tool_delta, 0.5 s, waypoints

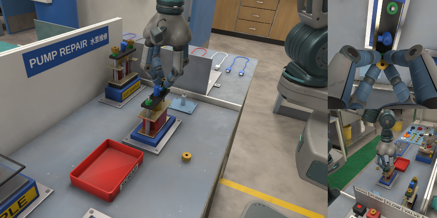R 21 265 561, 0 100 1, -51 0 86, 14, tips 0 -16 157, 16 0 156, 0 17 157, -17 0 157. Camera 408, 4 54 84, 100 -7 0

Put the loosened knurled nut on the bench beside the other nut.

R500501499500500361486t500517491i479500488m500478487r524500486
